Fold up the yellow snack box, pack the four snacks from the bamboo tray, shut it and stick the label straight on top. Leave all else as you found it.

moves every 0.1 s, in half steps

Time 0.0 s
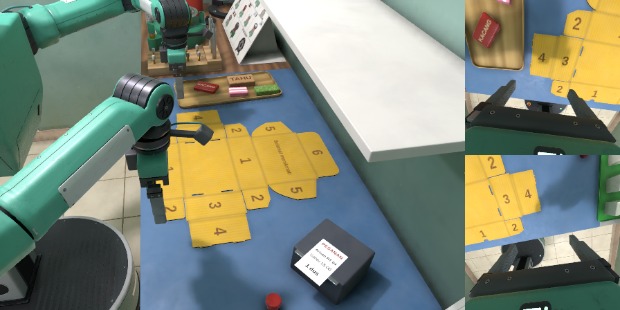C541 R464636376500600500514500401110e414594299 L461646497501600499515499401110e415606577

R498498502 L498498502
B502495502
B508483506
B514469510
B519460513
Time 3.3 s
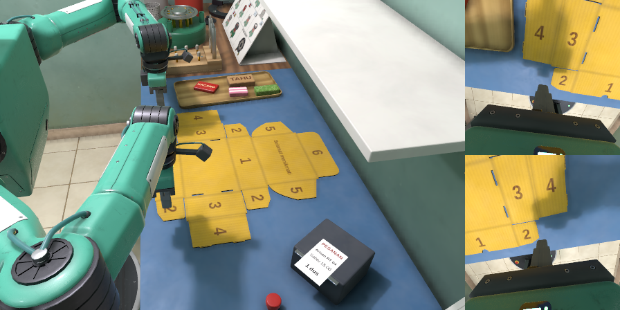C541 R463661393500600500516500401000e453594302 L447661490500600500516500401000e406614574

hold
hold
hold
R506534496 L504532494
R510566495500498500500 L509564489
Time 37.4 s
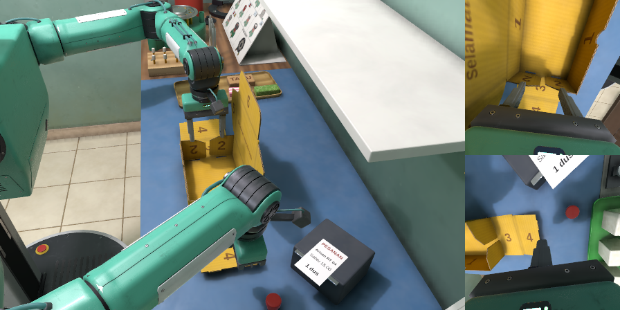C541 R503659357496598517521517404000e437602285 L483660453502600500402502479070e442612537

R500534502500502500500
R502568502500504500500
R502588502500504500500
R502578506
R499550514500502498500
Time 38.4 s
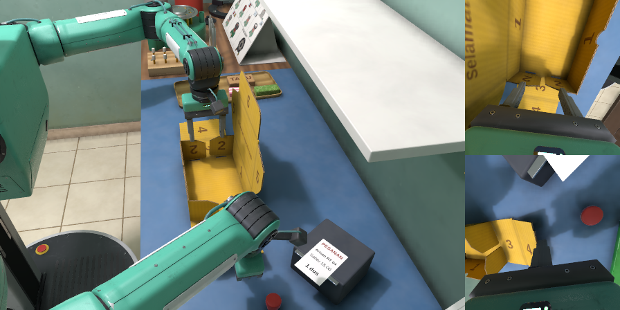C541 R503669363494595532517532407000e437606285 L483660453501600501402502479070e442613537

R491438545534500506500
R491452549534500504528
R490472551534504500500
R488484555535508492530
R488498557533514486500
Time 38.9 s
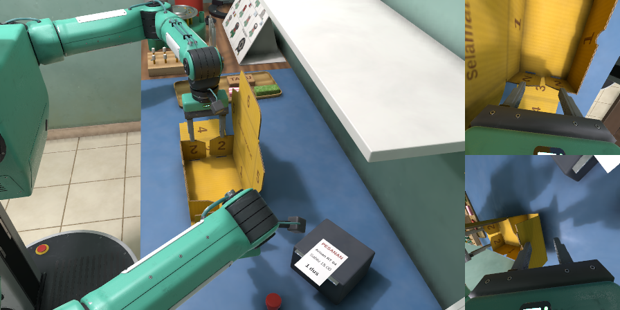C541 R501658375495581559515559420058e434608283 L483659453501600500402501479070e441613537

R486504561529518482526
R485506567525520482500
R483506573521520481500
R483506571505520480500e513492509
R483502567487516479483e534474524
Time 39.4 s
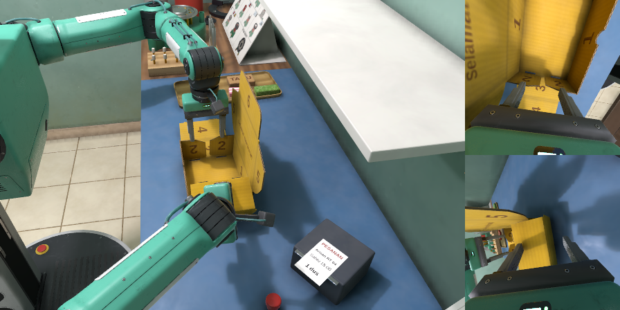C541 R498660391516567572512572431084e431611281 L483659453501600500402501479070e441612537

R486500559471512478500
R489506547465508482473
R494508528463506481500
R497516514463506483493
R500520504463506483500
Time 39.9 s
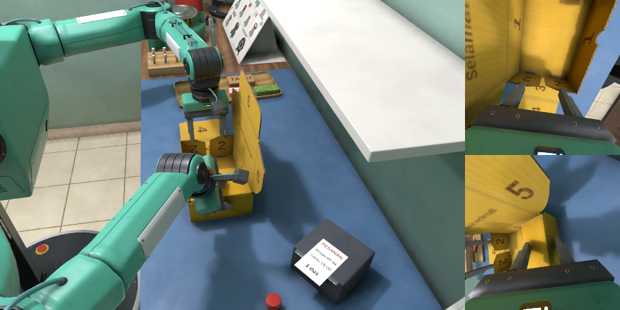C541 R495662402536580548516546413050e443603290 L483659453501600500402501479070e442613537

R502524502461504485493 L498508502
R502528500461502485494
R504530500461502487495
R506530498461502487500
R506530496463500487500
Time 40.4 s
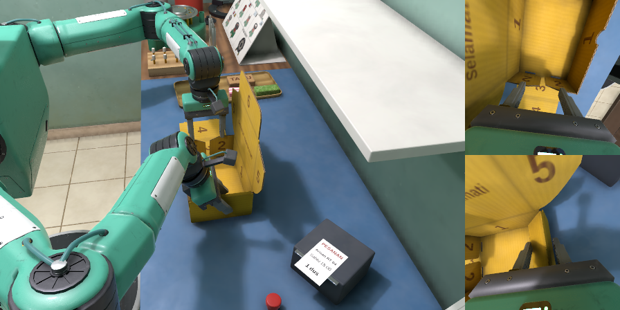C541 R496669402548586519518511402044e455599303 L483659453501600500402501479070e442613537

R504520498476500492500
R500506500490500497500
hold
R498498500500500500490
hold
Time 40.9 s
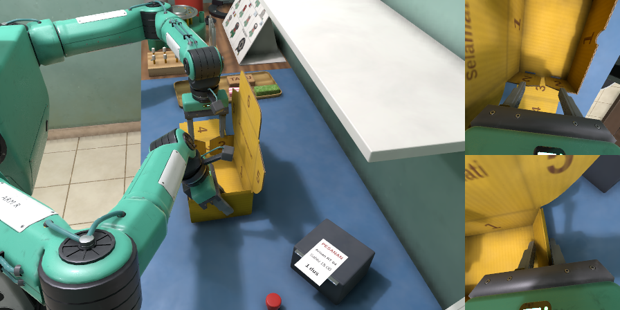C541 R497671402551586510518500402029e459599308 L483659453501600500402501479070e442613537

hold
hold
R501502492e498496498
R501504484498500500471
R501504484
R498504496500500500500
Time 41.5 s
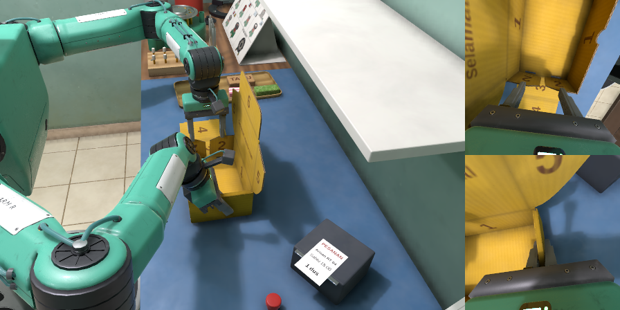C541 R498672399551586510518500402009e458598306 L483659453501600500402501479070e442612537

R498502502
R498502502
hold
L496504502
R498504502 L494488504
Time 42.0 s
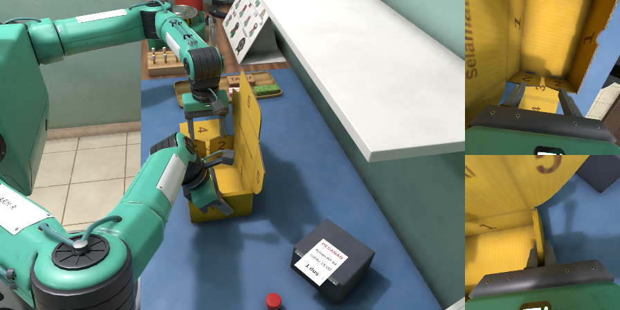C541 R498672399551586509518500402008e458598306 L483659453501600500402501479070e442612537

L489470507500498500460
L483460515500486500460
R498506502500500500507 L478462525500474500460
R498514502500500498500 L478470533500466500460
R500520502500500496500 L475478536500462500473
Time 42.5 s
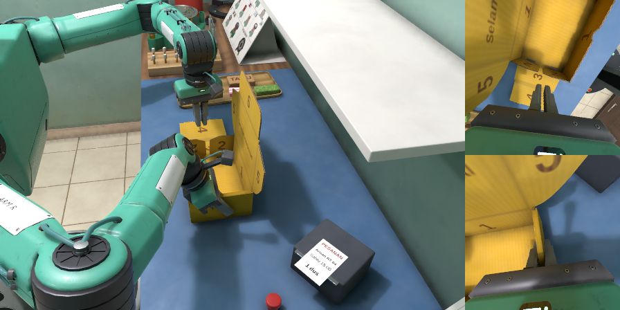C541 R498673399552585509518500402009e458599306 L478651459501600501408501461000e439609541

R500522502500500496500 L475484540500460500500
R502518502500500496500 L475484540500460500500e473488538
R504516498491500491500 L475486540500460502500e473490536
R507516492479498487537 L477488543500460502500e471490536
R509516489471500482500 L481494543498460500500
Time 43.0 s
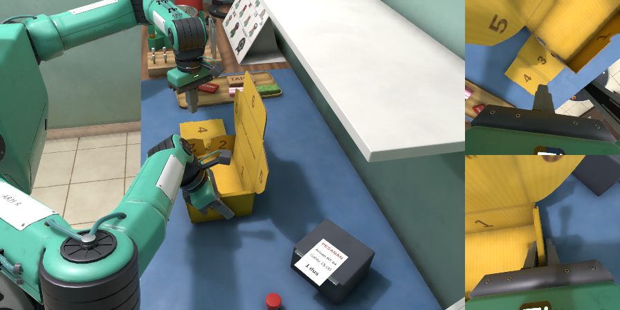C541 R498673399555584506519494402016e459599308 L473648468501600500425501434000e432606551

R509518487471502478500 L485496541498460500500
R509526493481500481500 L492502535496462502500
R506532496491500485500 L498508534494462504500
R504534498497502488500 L502514532494462504500
R504532498 L506516532494462502500
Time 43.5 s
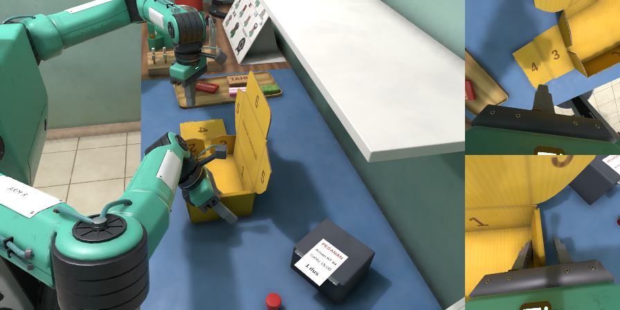C541 R499673397560580497520481404046e462597313 L471649478500600496453496412000e425608559

R500522496496504496500 L508518533492462501500
R498510494494506500500 L508518535492460501500
R500506496 L508518535492460501500
L506516532492460501500
R502508498499502492500 L506518532492462501500
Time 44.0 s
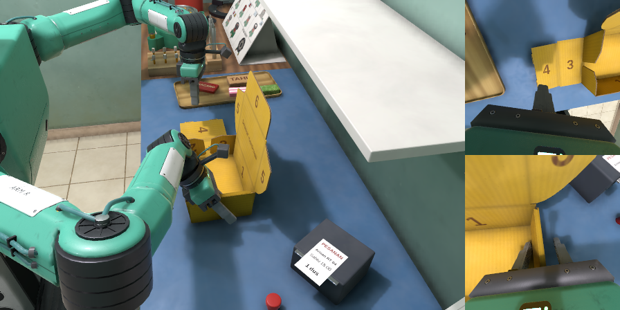C541 R498673397558581495519480404046e462597313 L473655487501599488490488401000e417613566

L506520532492462501500e472506522
L508520533492462501500
L508516531494464502500
L505510520496476502500
hold
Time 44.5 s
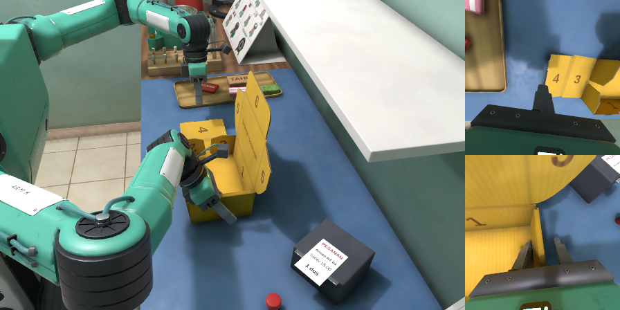C541 R499673397558581494519480404046e462597313 L475659494503598483517483403000e410615571

L498500500
hold
hold
hold
R498508504510502501500
R495506510522502508488
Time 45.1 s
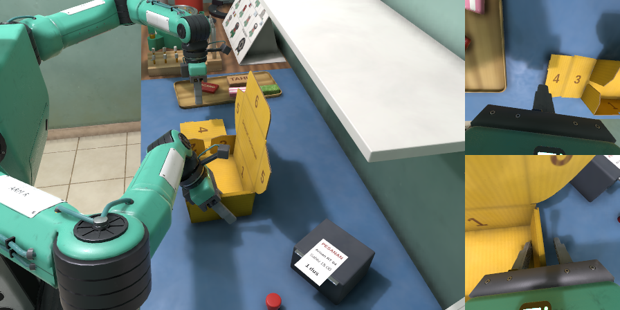C541 R498673398556583498519485403046e462597312 L475659494503598483518483403000e410615571

R493508512527502510500
R495508512525502510500
R496506506516502507500
hold
hold
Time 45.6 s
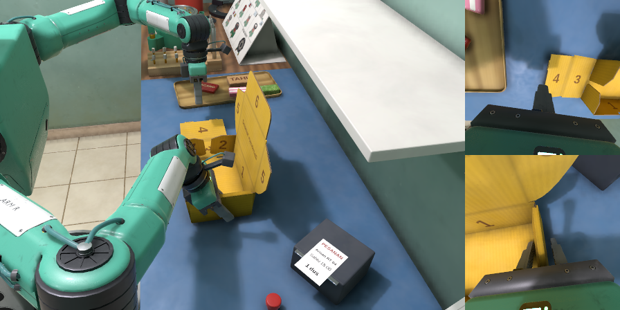C541 R497674399550586509518499402035e458600307 L475659494503598483518483403000e410615571

R500502502502500498466
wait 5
R500504498
hold
hold
hold
R502508500500500496500e505500508
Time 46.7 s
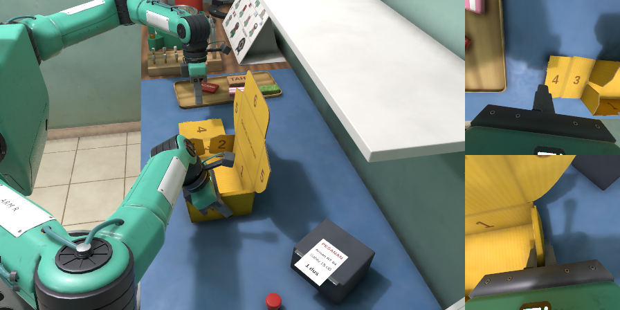C541 R497674400550586510518500402009e458600306 L475659494503598483518483403000e410615571

R502512500501500492500
R504516500501500490500
R504520500503500488500
hold
R504520500501500488537
